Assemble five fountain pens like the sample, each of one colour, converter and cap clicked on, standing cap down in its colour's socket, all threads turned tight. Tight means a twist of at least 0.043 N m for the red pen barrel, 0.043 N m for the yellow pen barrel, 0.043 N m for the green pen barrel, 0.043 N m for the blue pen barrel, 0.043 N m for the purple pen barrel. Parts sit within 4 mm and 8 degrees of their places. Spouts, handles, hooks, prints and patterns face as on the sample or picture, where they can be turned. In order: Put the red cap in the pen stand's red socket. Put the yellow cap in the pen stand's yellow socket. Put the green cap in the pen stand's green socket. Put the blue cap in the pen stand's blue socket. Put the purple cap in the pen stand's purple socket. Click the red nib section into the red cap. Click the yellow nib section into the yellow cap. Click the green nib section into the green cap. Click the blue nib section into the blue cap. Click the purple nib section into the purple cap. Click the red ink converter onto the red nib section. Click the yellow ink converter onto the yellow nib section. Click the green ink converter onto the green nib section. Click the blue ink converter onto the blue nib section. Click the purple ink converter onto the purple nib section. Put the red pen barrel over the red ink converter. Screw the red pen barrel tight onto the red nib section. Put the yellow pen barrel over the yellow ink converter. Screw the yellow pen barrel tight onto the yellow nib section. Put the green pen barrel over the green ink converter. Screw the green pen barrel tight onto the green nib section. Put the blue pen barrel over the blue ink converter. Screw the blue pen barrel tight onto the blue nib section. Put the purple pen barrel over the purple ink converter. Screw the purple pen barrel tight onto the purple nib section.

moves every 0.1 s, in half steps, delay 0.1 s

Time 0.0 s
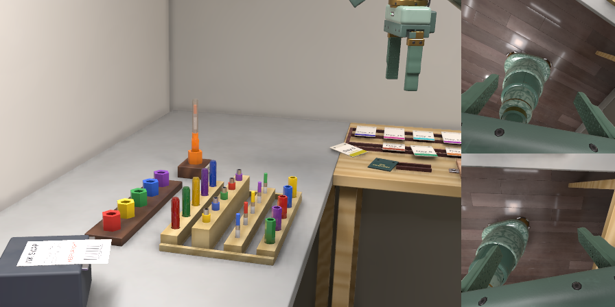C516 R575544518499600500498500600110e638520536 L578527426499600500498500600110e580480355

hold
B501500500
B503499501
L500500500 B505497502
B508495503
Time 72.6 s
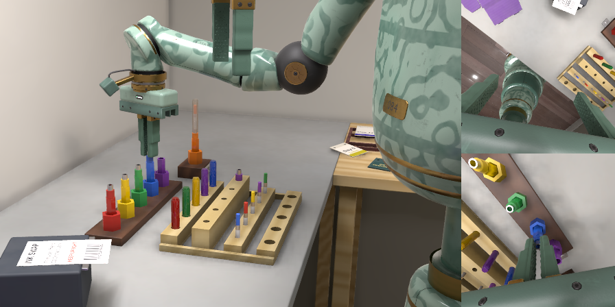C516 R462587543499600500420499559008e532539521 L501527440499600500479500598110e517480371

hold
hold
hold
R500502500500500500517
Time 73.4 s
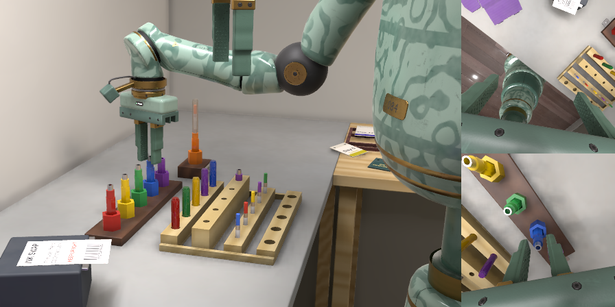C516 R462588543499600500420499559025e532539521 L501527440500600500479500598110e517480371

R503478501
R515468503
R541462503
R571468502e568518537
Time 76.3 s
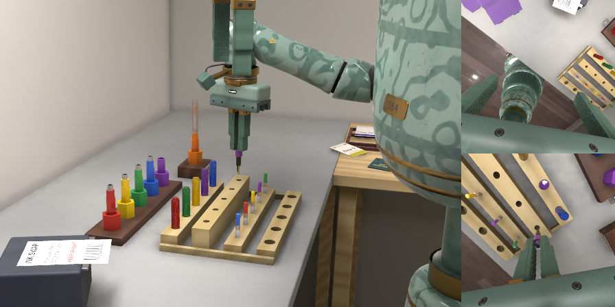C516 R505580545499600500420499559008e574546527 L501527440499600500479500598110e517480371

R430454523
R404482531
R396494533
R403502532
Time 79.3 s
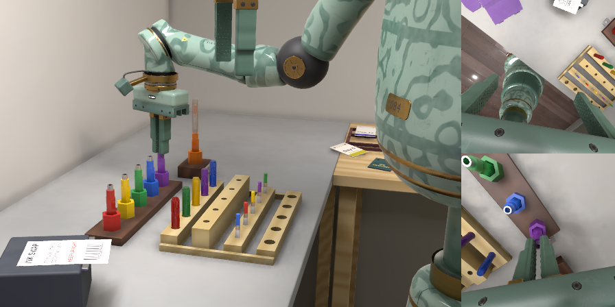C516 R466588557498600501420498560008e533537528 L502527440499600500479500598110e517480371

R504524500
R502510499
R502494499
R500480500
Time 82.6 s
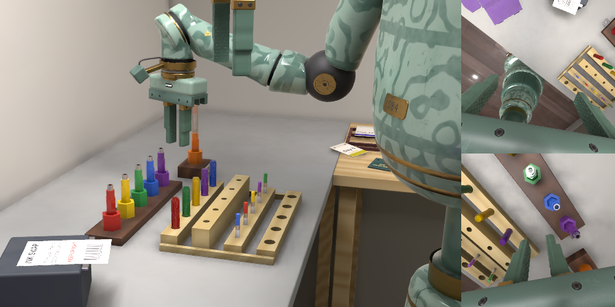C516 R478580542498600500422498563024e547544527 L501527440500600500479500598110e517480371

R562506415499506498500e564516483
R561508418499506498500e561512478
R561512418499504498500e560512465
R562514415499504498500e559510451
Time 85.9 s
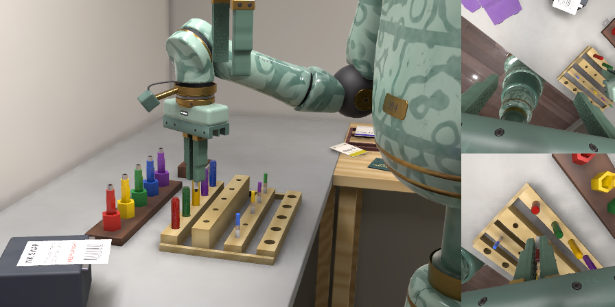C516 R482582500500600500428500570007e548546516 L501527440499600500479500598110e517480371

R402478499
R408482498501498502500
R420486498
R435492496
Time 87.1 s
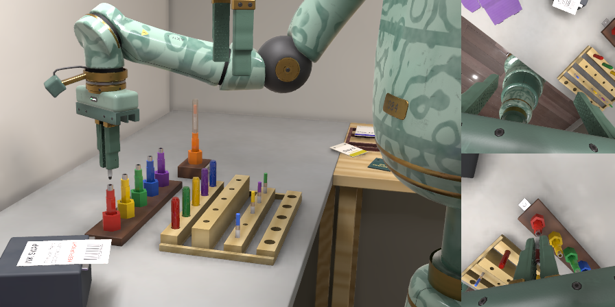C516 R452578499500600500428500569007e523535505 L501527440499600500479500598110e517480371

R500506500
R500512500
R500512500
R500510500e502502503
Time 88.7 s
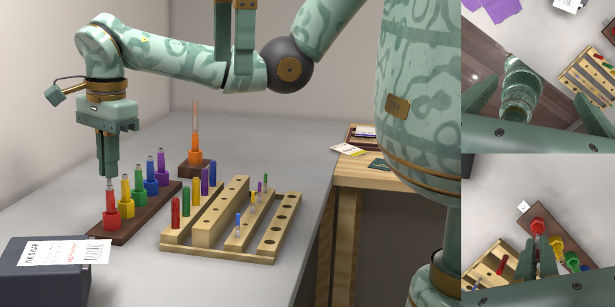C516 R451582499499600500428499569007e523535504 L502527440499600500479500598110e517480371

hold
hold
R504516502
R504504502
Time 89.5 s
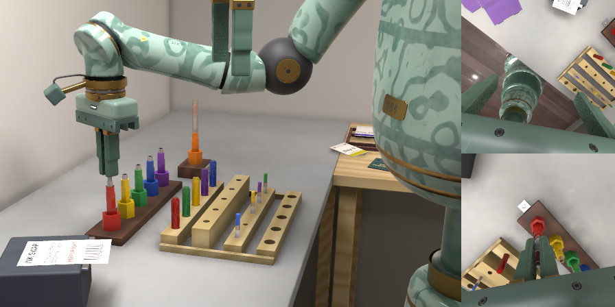C516 R451580499499600500428500569007e524536505 L501527440499600500479500598110e517480371

hold
hold
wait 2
R503498501
hold
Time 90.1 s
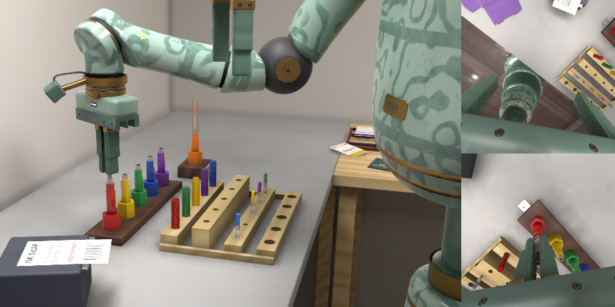C516 R451580499499600500428500569007e523536505 L501527440499600500479500598110e517480371

hold
R501512502
R501522502500500500500
R503516501
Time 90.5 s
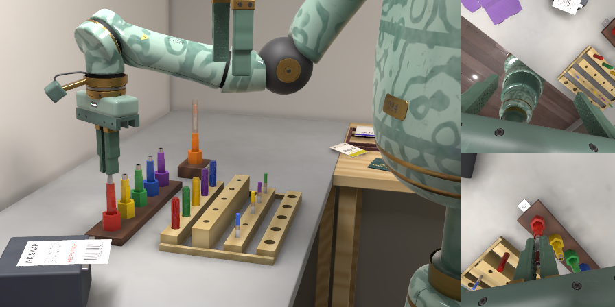C516 R451582499499600499428500569007e524536504 L501527440499600500479500598110e517480371

hold
hold
hold
R501502502502500499517
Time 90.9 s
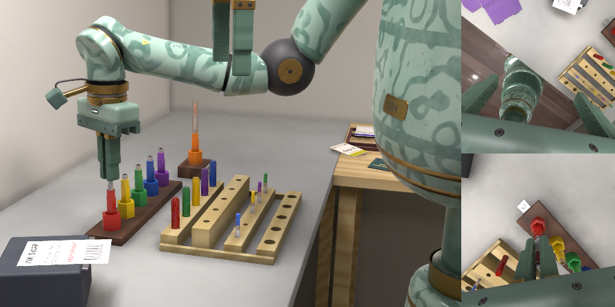C516 R452583499499600499428500569007e524536504 L501527440499600500479500598110e517480371

hold
R500498500500500500500
hold
R502492499
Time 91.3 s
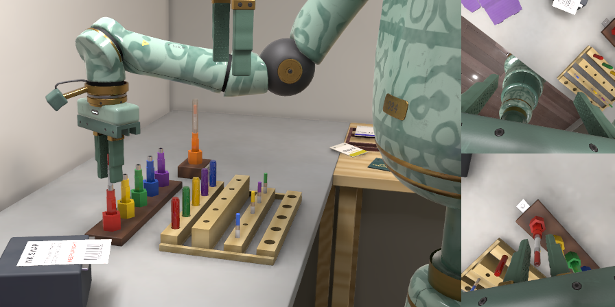C516 R452583499499600500428500569024e524536504 L501527440500600500479500598110e517480371

R502482499
R500462500e494494522
R500438500e487490533
R517432506e497496546
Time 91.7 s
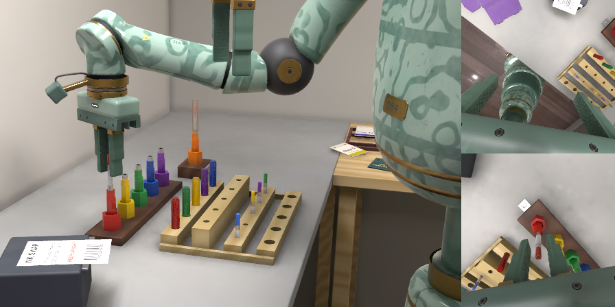C516 R452577499499600500428499569024e523535507 L501527440499600500479500598110e517480371

R548442514e521508567
R578464519e546518578
R597490522e567524574
R604510523e582528561
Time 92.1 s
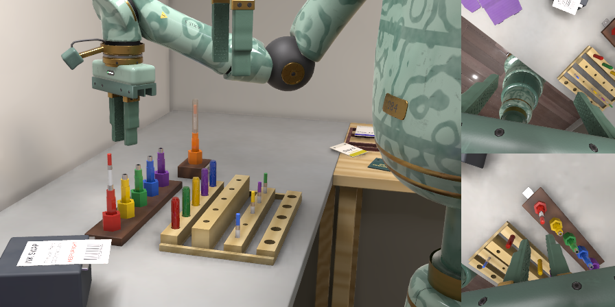C516 R463567502498600500428499569024e532538522 L501527440500600500479500598110e517480371

R605522524e590526547
R603528525
R603530525
R602534524
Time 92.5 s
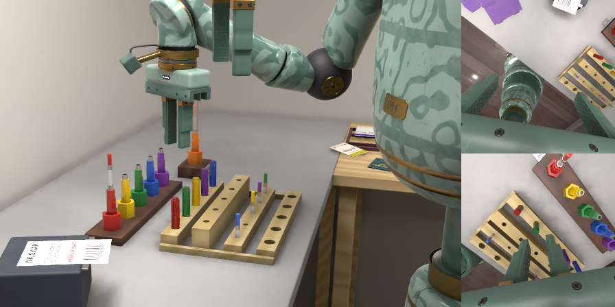C516 R485572508498600500428499569024e553544529 L501527440500600500479500598110e517480371

R600540525e613516487
R597548522e616510469
R592554522e614504449
R571566519e592500432
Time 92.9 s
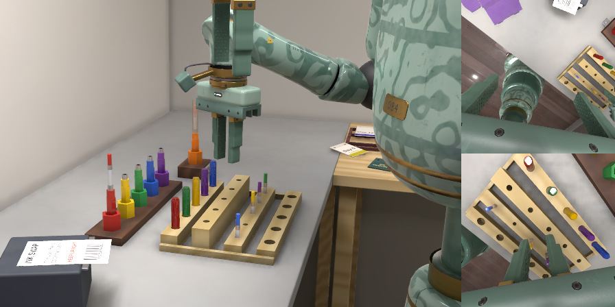C516 R503579512499600499428500569024e571547526 L501527440500600500479500598110e517480371

R538578510e554502426
R513578502e523502436
R504568500e508502454
R502550499
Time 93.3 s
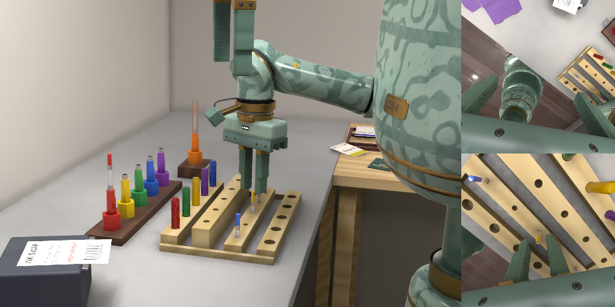C516 R512594515499600499428500569024e585547512 L501527440499600500479500598110e517480371

R501532502
R500518500
hold
hold
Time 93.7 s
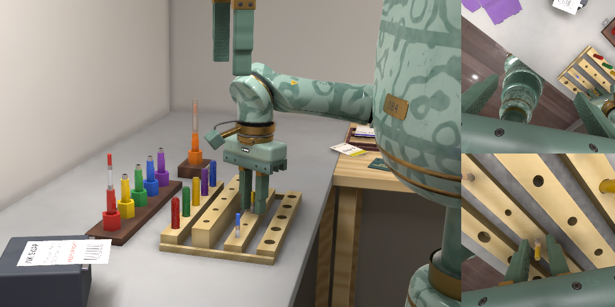C516 R512603515499600500428500569024e585547506 L501527440499600500479500598110e517480371

hold
hold
R500500500500500500476
hold
hold
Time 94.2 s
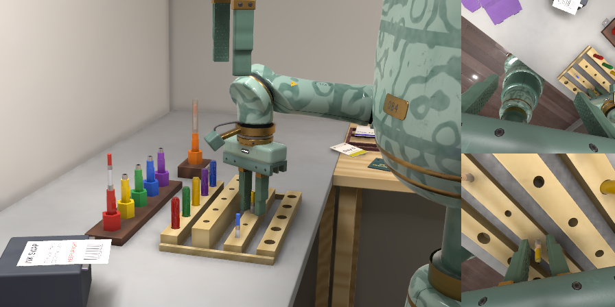C516 R512603515499600500428500569021e585547506 L501527440499600500479500598110e517480371

hold
R500492500
R502482499
R501466502
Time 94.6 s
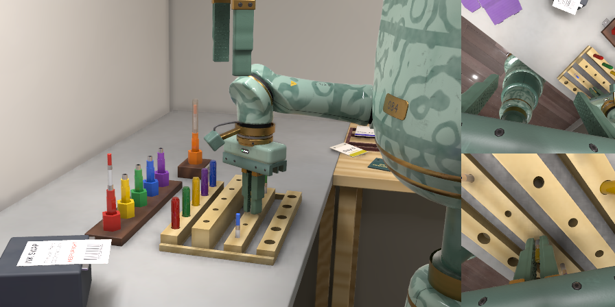C516 R512602515499600500428500569007e585547507 L501527440499600500479500598110e517480371

R500446500
R481436499e476502549
R447440501e438504560
R419452501e407504555
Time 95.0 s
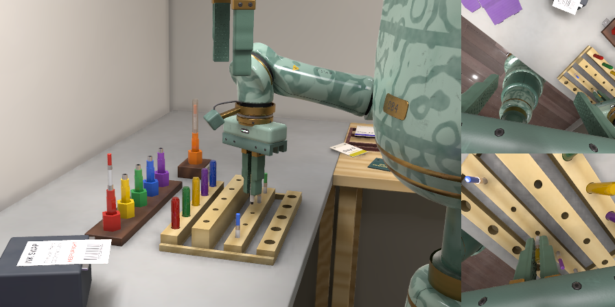C516 R509590515499600500428499569007e579548516 L502527440499600500479500598110e517480371

R405462500e394500541
R402466499e393496528
R402468499e395490515
R402472499e400484503
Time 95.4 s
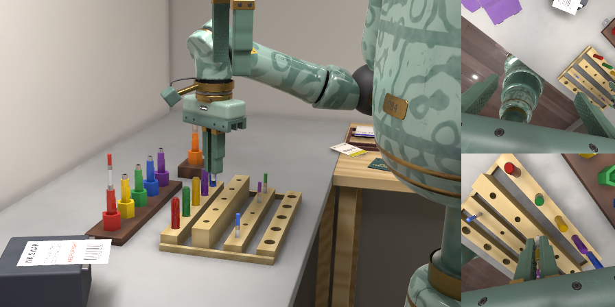C516 R489582514500600500428500569007e556547522 L501527440499600500479500598110e517480371

R402476499e403478492
R404480498e409476484
R413484498e420474478
R426488497e433474477
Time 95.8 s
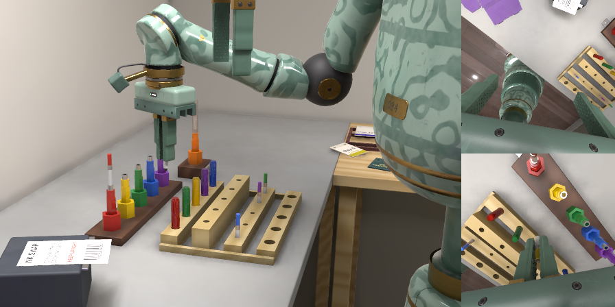C516 R468578514500600500428500569007e536541520 L501527440499600500479500598110e517480371

R439494499501500502500
R456500500
R474504499
R487506498
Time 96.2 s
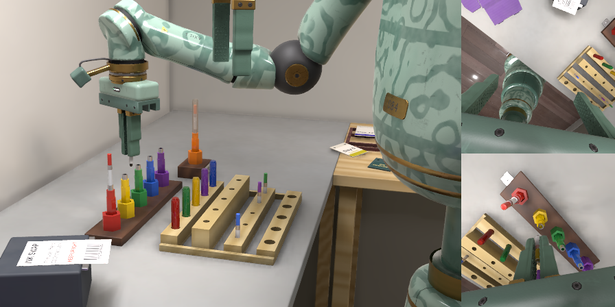C516 R457577514500600500428500570007e527537516 L501527440499600500479500598110e517480371

hold
hold
hold
R500506500
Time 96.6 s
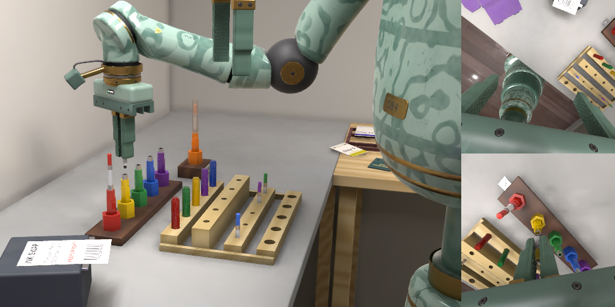C516 R456577514499600500428499569007e527537515 L501527440499600500479500598110e517480371

R500512500
R500512500
R502510499
R502510499
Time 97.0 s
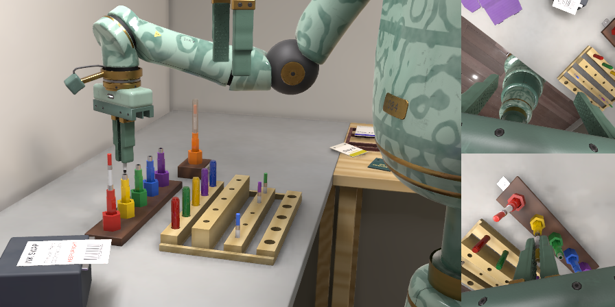C516 R455580514499600500428500570007e527537514 L501527440500600500479500598110e517480371

R500508500
hold
hold
hold
R503504501
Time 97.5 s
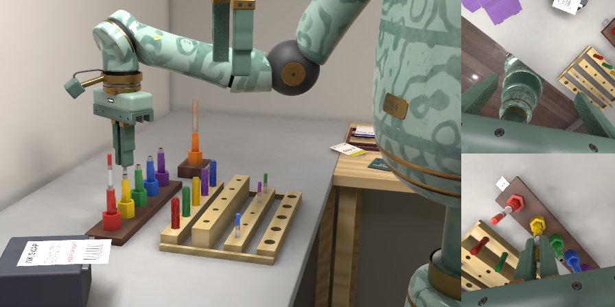C516 R455581514499600500428500569007e528538512 L501527440499600500479500598110e517480371

R503508501
R502512499
R503520501
R504526500
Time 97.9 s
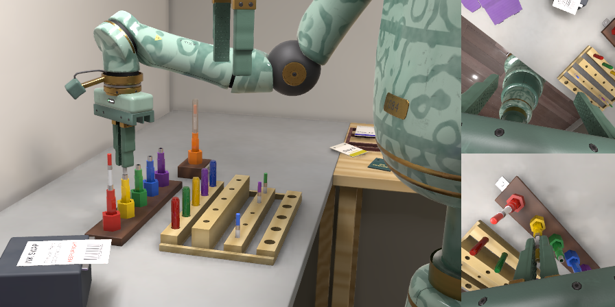C516 R455581514499600500428499569007e528538512 L502527440499600500479500598110e517480371

R504532500
R504532500499500498500
hold
R504514502
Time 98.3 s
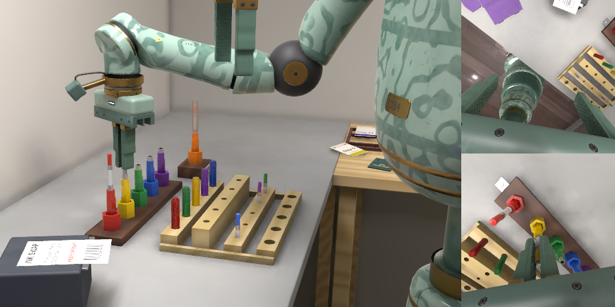C516 R455582514498600500428499569007e528538511 L502527440499600500479500598110e517480371

R503502501
R501490502
R501480502
R502480499
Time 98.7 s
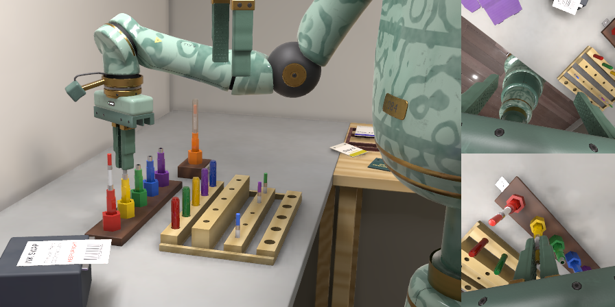C516 R455581514499600499428500569007e528538512 L501527440500600500479500598110e517480371

hold
hold
R501500502
hold
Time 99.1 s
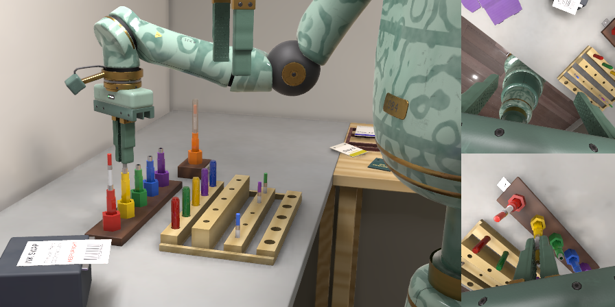C516 R455580514499600500428499569007e528538512 L501527440499600500479500598110e517480371

R501500502
R500510500e501502502
R500520500
R501516502
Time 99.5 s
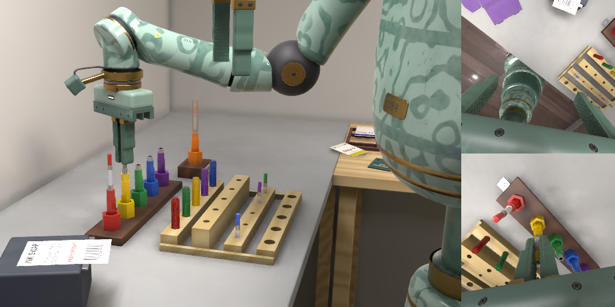C516 R455581514499600500428500570007e528538512 L501527440499600500479500598110e517480371

hold
hold
hold
R500500500500500500517
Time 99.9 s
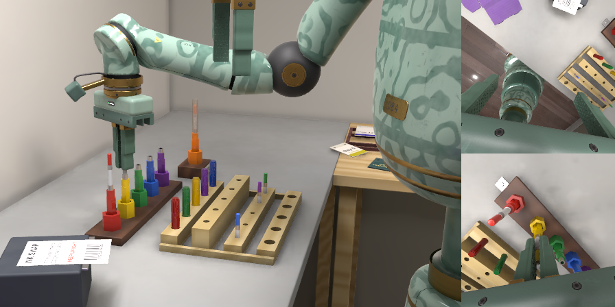C516 R455583514499600499428500570007e528538512 L501527440499600500479500598110e517480371

hold
R502500499
hold
R502498499
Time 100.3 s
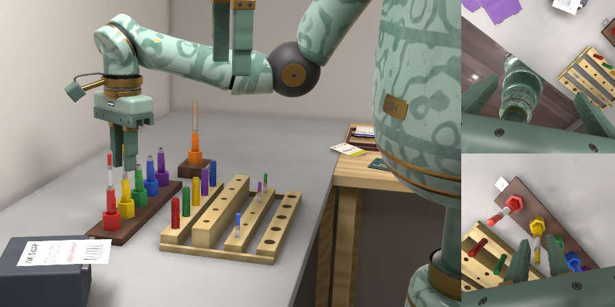C516 R455583514499600499428500570024e528538512 L501527440500600500479500598110e517480371

R500488500
R500472500
R500450500
R505434504
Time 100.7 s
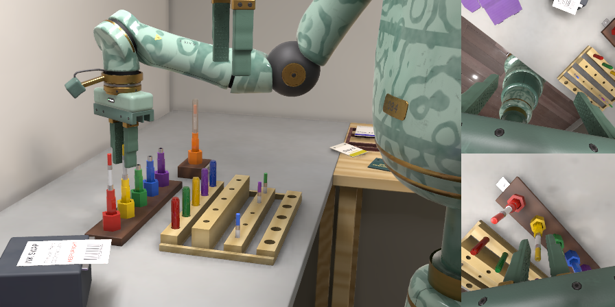C516 R455580514499600499428500569024e528538513 L501527440500600500479500598110e517480371

R526432513e508492565
R553442522e529496585
R579466532e555502586
R592488539e574508575
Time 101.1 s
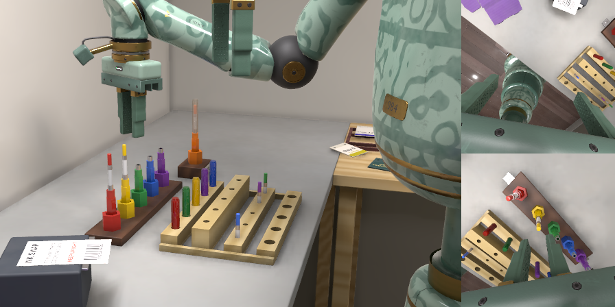C516 R463566517498600500428499570024e533537530 L501527440500600500479500598110e517480371

R598502540
R598510540
R598516540501500497500
R596522541
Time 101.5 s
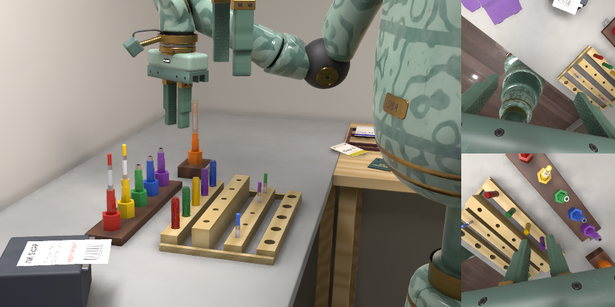C516 R483566526498600499428499569024e552540539 L501527440500600500479500598110e517480371

R596528541
R593534540e603514481
R591542540e600512465
R587550537e592512448
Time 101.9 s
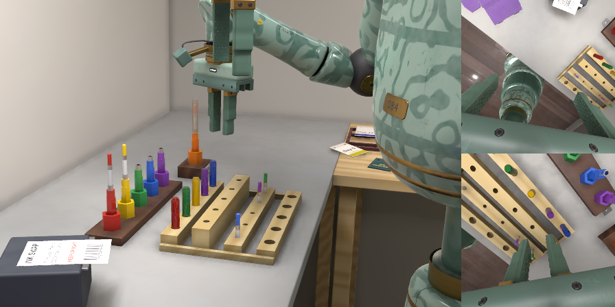C516 R502573534499600499428499569024e574543535 L501527440500600500479500598110e517480371

R579562532e580512430
R568574529e561510422
R547580521e533508422
R525580511e509508432
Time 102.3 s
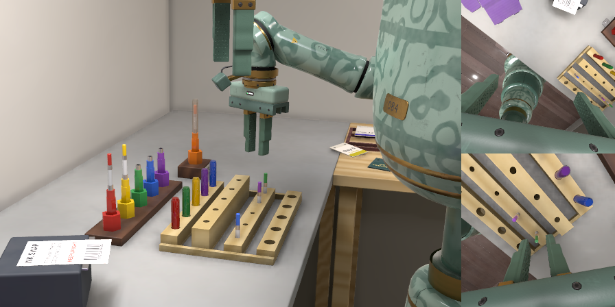C516 R517587541499600499428500569024e587545520 L501527440499600500479500598110e517480371

R511570503e495508447
R504558500e491506461
R503540501e492504475
R503526501e495502484
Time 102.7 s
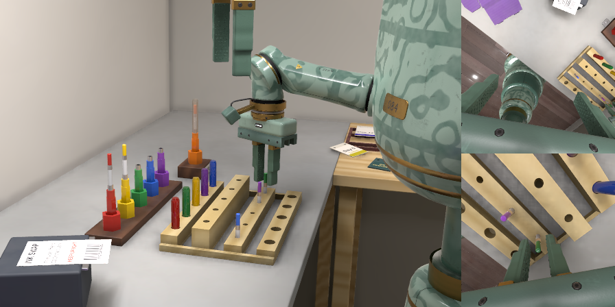C516 R519600542499600500428500569024e585547511 L501527440499600500479500598110e517480371

R500512500
R500504500
hold
hold
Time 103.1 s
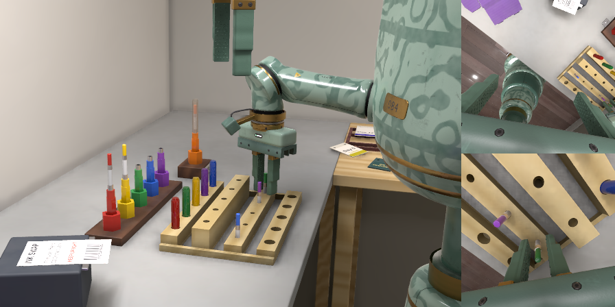C516 R519603542499600500428500569024e585547510 L501527440499600500479500598110e517480371

R500498500500500500476
hold
hold
hold
